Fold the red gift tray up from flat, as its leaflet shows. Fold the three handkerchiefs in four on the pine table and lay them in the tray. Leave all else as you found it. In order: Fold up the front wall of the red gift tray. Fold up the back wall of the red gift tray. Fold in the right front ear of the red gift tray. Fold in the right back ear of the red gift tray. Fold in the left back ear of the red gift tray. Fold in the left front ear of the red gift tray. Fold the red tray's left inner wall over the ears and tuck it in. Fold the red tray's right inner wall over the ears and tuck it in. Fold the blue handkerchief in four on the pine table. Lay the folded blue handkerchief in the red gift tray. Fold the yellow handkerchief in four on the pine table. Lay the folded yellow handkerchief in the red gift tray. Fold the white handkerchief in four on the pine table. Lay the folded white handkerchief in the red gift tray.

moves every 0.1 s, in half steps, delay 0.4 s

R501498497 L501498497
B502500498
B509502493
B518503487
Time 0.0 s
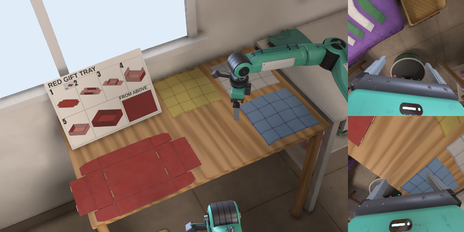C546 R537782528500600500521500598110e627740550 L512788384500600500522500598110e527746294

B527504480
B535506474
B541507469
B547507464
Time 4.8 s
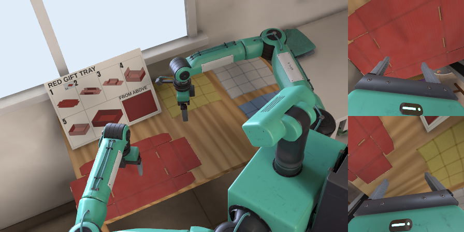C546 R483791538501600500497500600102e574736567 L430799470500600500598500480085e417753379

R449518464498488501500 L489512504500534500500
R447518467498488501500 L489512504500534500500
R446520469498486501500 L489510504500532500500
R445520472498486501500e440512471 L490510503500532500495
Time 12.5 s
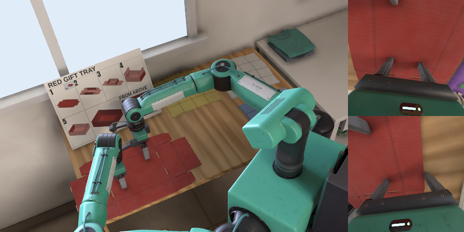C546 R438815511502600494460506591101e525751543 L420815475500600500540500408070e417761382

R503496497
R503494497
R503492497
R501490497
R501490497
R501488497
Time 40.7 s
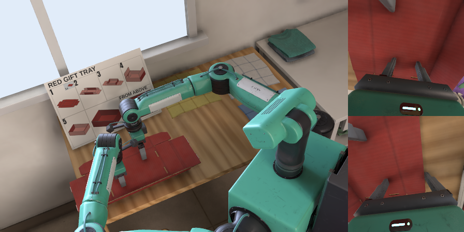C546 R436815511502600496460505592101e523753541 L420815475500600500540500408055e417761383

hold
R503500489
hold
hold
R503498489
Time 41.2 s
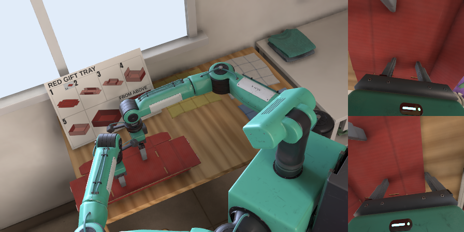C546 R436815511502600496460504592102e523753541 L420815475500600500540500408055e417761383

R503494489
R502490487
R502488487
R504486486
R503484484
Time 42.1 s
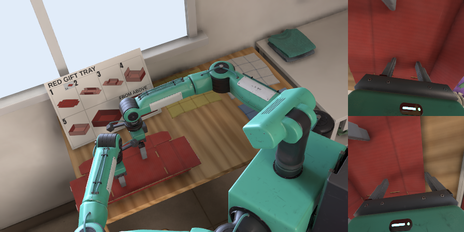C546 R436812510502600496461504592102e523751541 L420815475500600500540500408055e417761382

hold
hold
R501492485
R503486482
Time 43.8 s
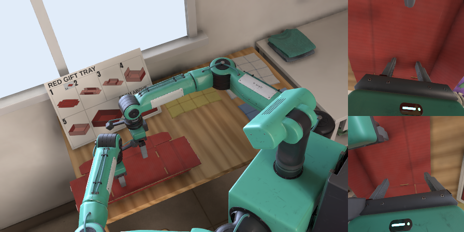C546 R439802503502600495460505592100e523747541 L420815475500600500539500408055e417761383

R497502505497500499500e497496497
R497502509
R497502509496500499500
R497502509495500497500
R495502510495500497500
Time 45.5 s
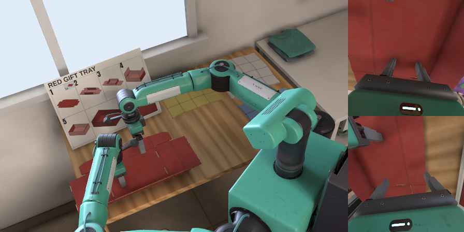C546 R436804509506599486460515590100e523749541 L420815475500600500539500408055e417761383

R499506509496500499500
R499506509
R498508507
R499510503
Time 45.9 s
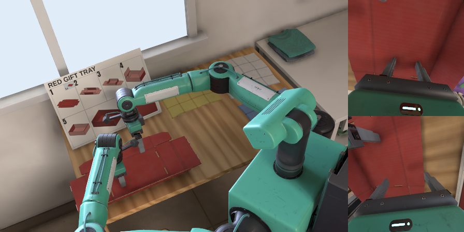C546 R436805511508598483460519590100e522751540 L420815475500600500539500408055e417761383

R498512501
R499512503
R501512502
R501512502
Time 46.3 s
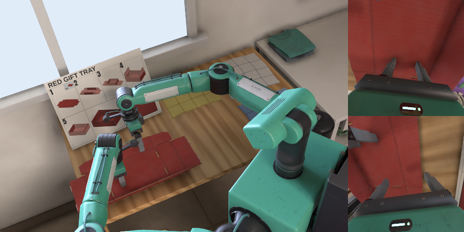C546 R435806512508598481461521590100e522752540 L420815475500600500539500408055e417761383

R500512500
R500512500
R500510500
R501508502
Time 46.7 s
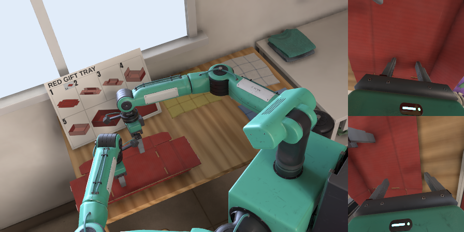C546 R435809512508598481460520590100e522754540 L420815475500600500539500408055e417761383

hold
R500504500
hold
R500502500499500498500
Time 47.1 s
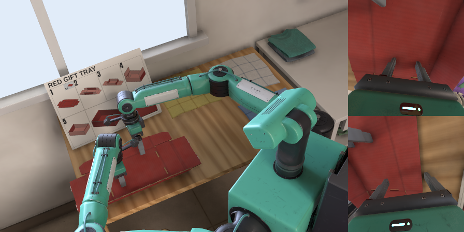C546 R435811512508598481461520590100e522755540 L420815475500600500539500408055e417761383

R501502502
hold
R501502502
R500502500
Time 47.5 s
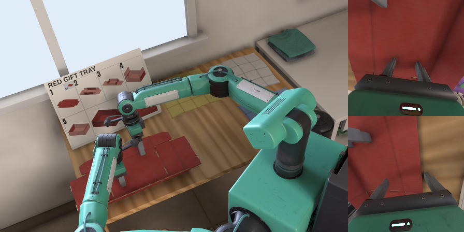C546 R435812512508598481461520590100e522756540 L420815475500600500539500408055e417761383

R500504500
hold
hold
R501504502
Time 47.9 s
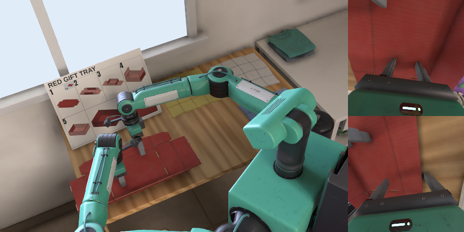C546 R435813512509598481461521590100e521756540 L420815475500600500539500408055e417761383

hold
R500500500
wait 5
R501500497
R504500492
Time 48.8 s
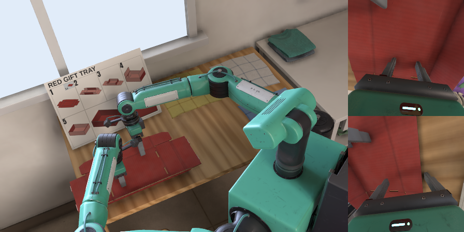C546 R435813512509598481461521590100e521756540 L420815475500600500539500408055e417761383

R504502492
R504502492
R504502492
R504502492
R506502492
R505500490
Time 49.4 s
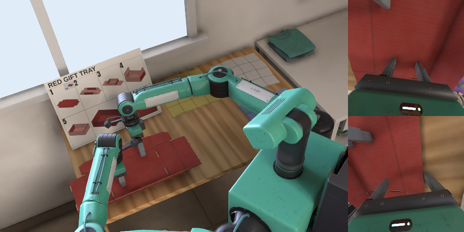C546 R435813511509598481461521590100e522756540 L420815475500600500539500408055e417761383

hold
L500528500
hold
hold
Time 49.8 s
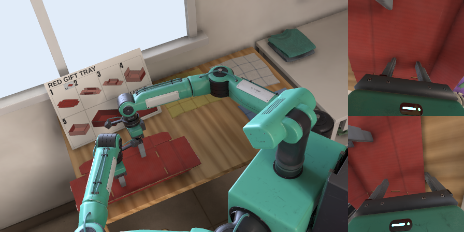C546 R436813511508598482461520590102e522756540 L420815475500600500539500408055e417761383

R504498492492500496500
R504492492488500495500
R503488491486500494500
R503484491480500492500
R503482491478500490500
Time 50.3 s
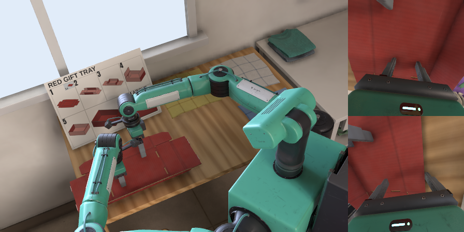C546 R436813511508598482461519590102e522756540 L420815475500600500539500408055e417761383

R503482491475500489500
R503480491475500489500
R503480491477500488500
R503488491485500492500
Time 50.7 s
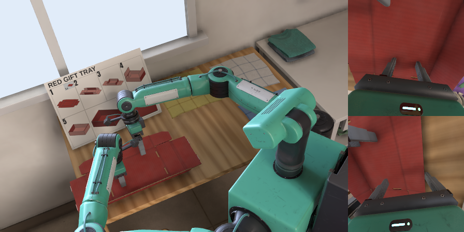C546 R436810511511596474461528588102e521757540 L420815475500600500539500408055e417761382

R503496491
hold
hold
R503492489488500495500
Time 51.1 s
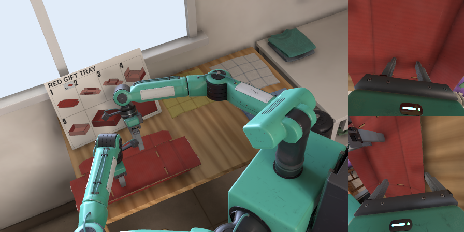C546 R436806511517590460464544583102e519758537 L420815475500600500539500408055e417761382

R505486488480498492500
R504482486480498492500
R505482484483500493500
R507484481
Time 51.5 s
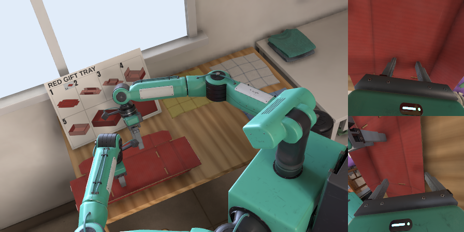C546 R436805511518589459465545582102e519758537 L420815475500600500539500408055e417761382

R507486481
R508486479499500498500
R508488479504500501500e509488508
R509492476508500504500
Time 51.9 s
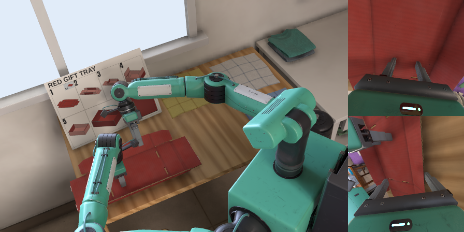C546 R436801510522584450467555577101e517759535 L420815475500600500539500408055e417761382

R510494478508498504500
R506496486
R502498493500500500500
R501500496
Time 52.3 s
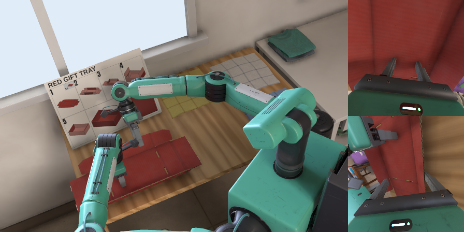C546 R438799506522584451467554577101e519757536 L420815475500600500539500408055e417761383

hold
R501500496498500501494
R503502491503500501500
R505502484508498504491
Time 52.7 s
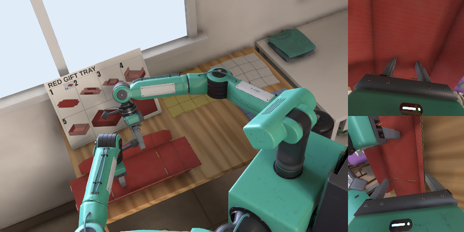C546 R439798504520587455465549580101e520756538 L420815475500600500539500408055e417761383

R507504481513498506500
R507506481515500508490
R505508484518500509500
R505508484520500508491
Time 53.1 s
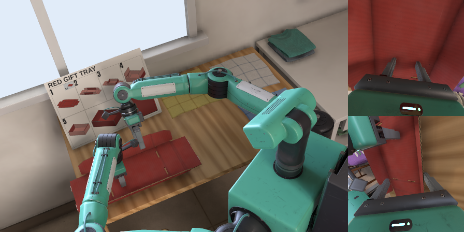C546 R439798504519588456465548581096e520756539 L420815475500600500539500408055e417761383

R505508484517500507500
R506508486514498506500
R503506491508498504500
hold
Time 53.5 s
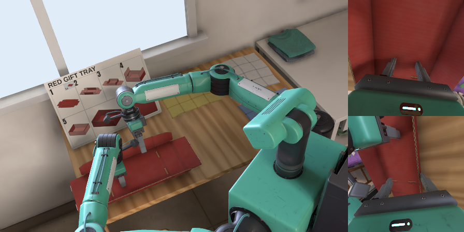C546 R440799501514594468462535586079e523753541 L420815475500600500539500408055e417761383

hold
L500528500500496500485
L500526500
L500522500
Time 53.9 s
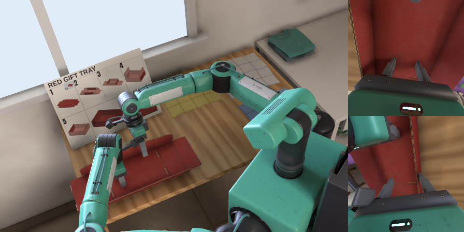C546 R441801498509597479461523589070e523751541 L420815475500600500539500408055e417761383

L500522500500498500500
L500522500500498500485
hold
L501520497
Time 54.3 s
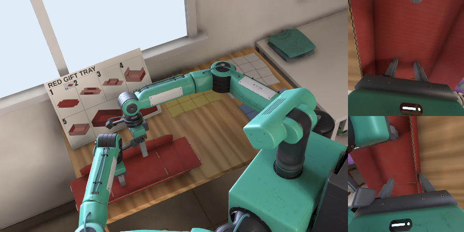C546 R441801498509597479461523589070e523751541 L420815475500600500540500408041e417761383

hold
R501500497 L501520497500500500486
hold
hold
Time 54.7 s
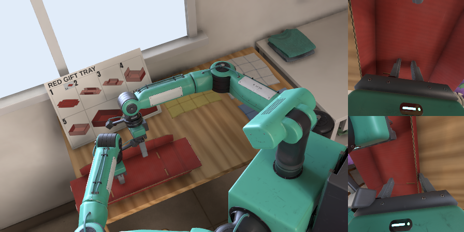C546 R441801498509597479461523589070e523751542 L420815475500600500540500408028e417761383

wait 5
R504504492504500501495e497490497
R505506488509500501487e499486496
R507508483511500503500e497496497
R507510483512500505492e497496497
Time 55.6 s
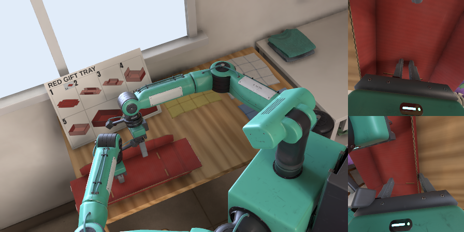C546 R441801498509597478461523589070e523751542 L420815475500600500540500408016e417761383

R508516480510498505500
R508520480510498505500
R509520482509500503500
R509524482509500503500
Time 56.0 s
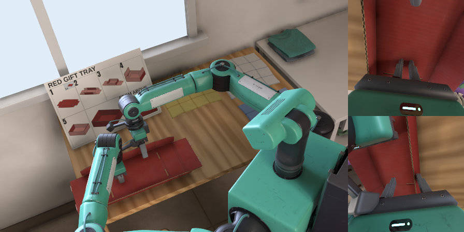C546 R442802497507599485461517590058e523749541 L420815475500600500540500408016e417761383

R507522483507500502500
R506520487
R506520487
R507520489499498498500
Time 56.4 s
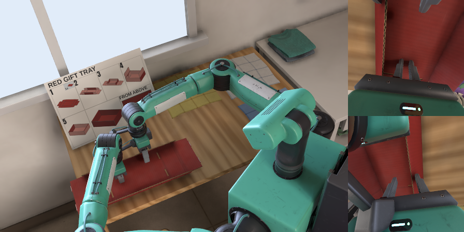C546 R443805493503600493460507591050e523748541 L420815475500600500540500408015e417762383

hold
hold
hold
hold
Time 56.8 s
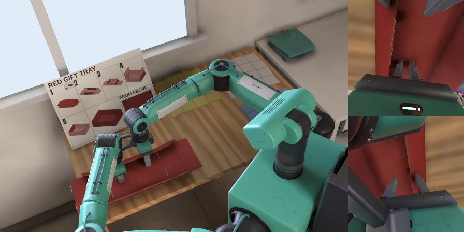C546 R444807491501600498460502592051e523748541 L420815475500600500540500408015e417762383

hold
R501506497
R501498502
R497490509
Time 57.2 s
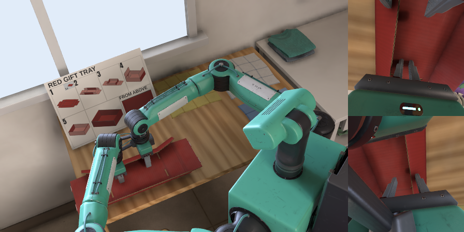C546 R444808491500600499460501592051e523748540 L420815475500600500540500408015e417762383

R494484514
R492482520
R491484524
R490486526
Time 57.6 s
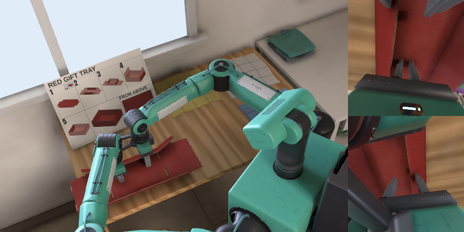C546 R444807491501600498460502591051e523748540 L420815475500600500540500408015e417762383

R488488527
R488492527
R490496526
R491500524
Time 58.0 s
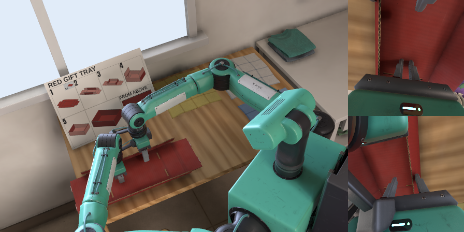C546 R442804496502600497459503591050e523747541 L420815475500600500540500408015e417762383

R494500521e497496499
R495500512
hold
hold
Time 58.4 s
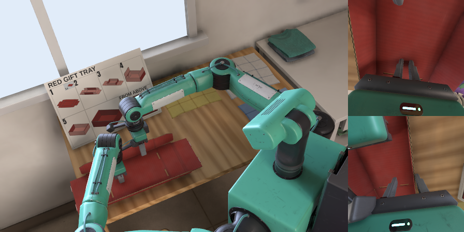C546 R439802502502600497459504591050e523747541 L420815475500600500540500408015e417762382

hold
R503488501
R502474499503500501496
R508466487503502503500
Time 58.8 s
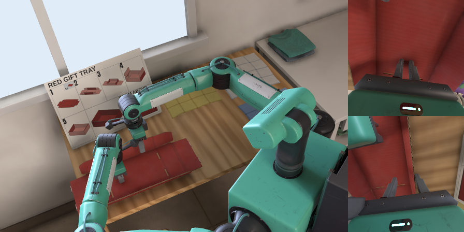C546 R438802504502600497459503591050e523746541 L420815475500600500540500408015e417761383

R516468470503500503491
R526476450503500501500
R532484431502500499491e498484494
R536492423500500500500e493484490
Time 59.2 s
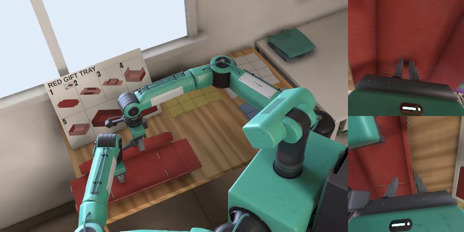C546 R439798504501600498460502591046e523745541 L420815475500600500540500408015e417761382

R538496421500500500491e490492489
R538496423e487498487
R538496421499500498491e484494482
R538500421
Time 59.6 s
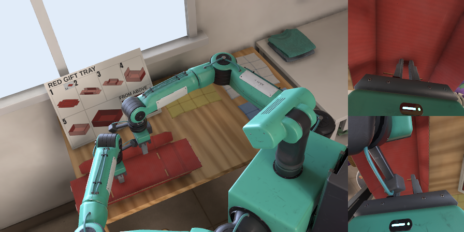C546 R445794492500600500460500591028e524741541 L420815475500600500540500408015e417761383

R538504421498500501490
R536510423498500501500
R536516428
R526530450
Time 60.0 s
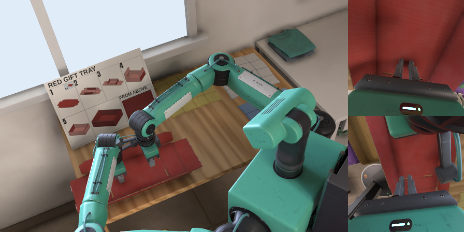C546 R453793474500600500460499592010e521738538 L420815475500600500540500408015e417761383

R515544474
R506542494e495518497
R502532499
R501516502
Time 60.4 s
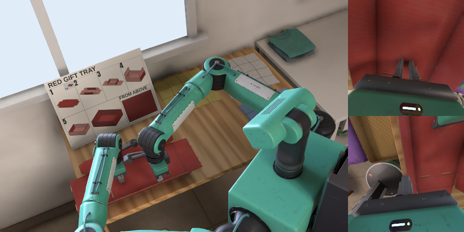C546 R461796458499600500460500592000e517739533 L420815475500600500540500408015e417761383

hold
hold
hold
R497500509
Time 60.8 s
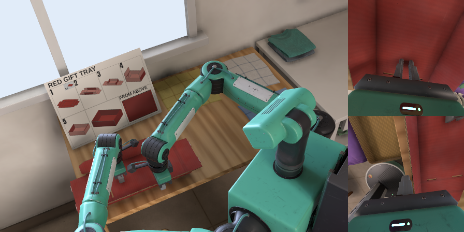C546 R462804456500600500460500592000e515743532 L420815475500600500540500408015e417761383

R493500517501500497500
R490496522
R491492524
R489492531
R488496533
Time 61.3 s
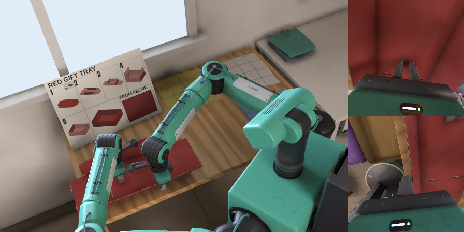C546 R462805457500600500460500592000e516743532 L420815475500600500540500408015e417761383

R486500534
R485504532
R487508531
R488512529
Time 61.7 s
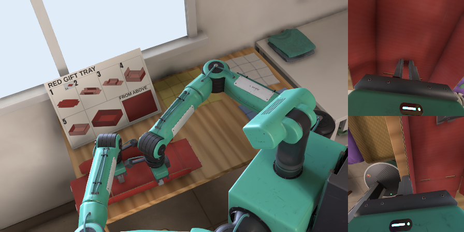C546 R459803462501600500460500592000e517743534 L420815475500600500540500408015e417761383

R490514522
R491516518
R494516513
R495514510
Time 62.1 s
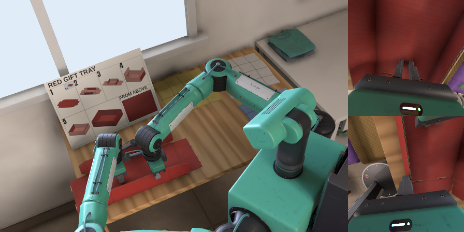C546 R456804469501600500460500592000e519744536 L420815475500600500540500408015e417761383

hold
hold
hold
hold
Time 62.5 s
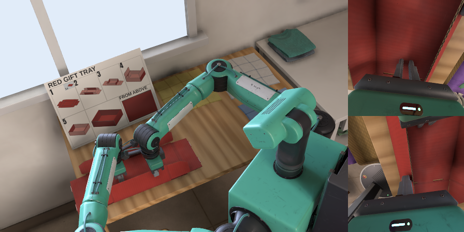C546 R455806473501600500460500592000e520746538 L420815475500600500540500408015e417761383

R501500496
R505494490
R508488480e496490495
R512486473e493486490
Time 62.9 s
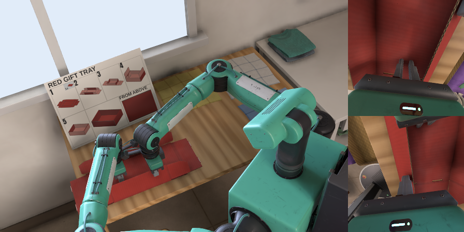C546 R454807473501600500460500592000e520746538 L420815475500600500540500408015e417761383

R516488463
R520490458
R526496458
R533502466
